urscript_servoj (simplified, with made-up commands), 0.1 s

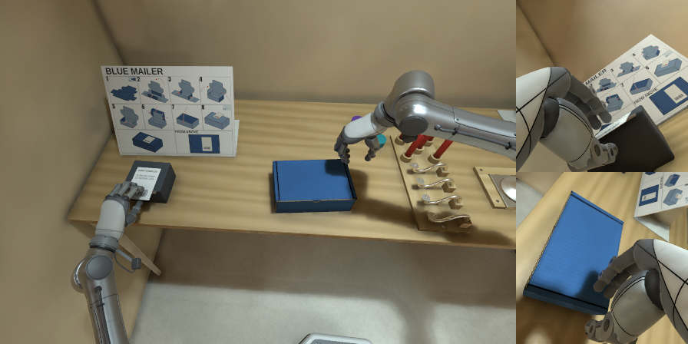R joints 84 28 -67 90 86 -73 -6, 643 73 151, 2 -26 -97, 13 96 -26, 38, tips 14 23 134, 25 78 136, 6 78 135, -12 79 132. L joints -15 40 41 101 101 -33 -53, 498 693 78, 81 1 -58, -58 0 -81, 27, tips 15 -29 134, 25 -72 135, 7 -73 135, -11 -73 132. Torso joints 597. Base. Camera 139 299 743, 58 7 -81, 10 -99 -1
right: servoj([1.4626, 0.4848, -1.1641, 1.5673, 1.5050, -1.2692, -0.1000])
right: rq_move(161)
right: set_thumb([0.014, 0.023, 0.134])
right: set_index([0.025, 0.078, 0.136])
right: set_middle([0.006, 0.078, 0.135])
right: set_ring([-0.012, 0.079, 0.132])
left: servoj([-0.2692, 0.6925, 0.7126, 1.7562, 1.7627, -0.5722, -0.9231])
left: rq_move(188)
left: set_thumb([0.015, -0.029, 0.134])
left: set_index([0.025, -0.072, 0.135])
left: set_middle([0.007, -0.073, 0.135])
left: set_ring([-0.011, -0.073, 0.132])
set_torso([0.597])
set_base([0.000, 0.000, 0.0000])

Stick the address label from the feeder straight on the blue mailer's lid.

right: rq_move(160)
right: set_thumb([0.014, 0.024, 0.134])
left: servoj([-0.2700, 0.6924, 0.7132, 1.7570, 1.7628, -0.5722, -0.9226])
left: set_thumb([0.015, -0.030, 0.134])
left: set_index([0.025, -0.070, 0.135])
left: set_middle([0.007, -0.071, 0.135])
left: set_ring([-0.011, -0.071, 0.132])
set_base([0.000, 0.000, -0.0001])
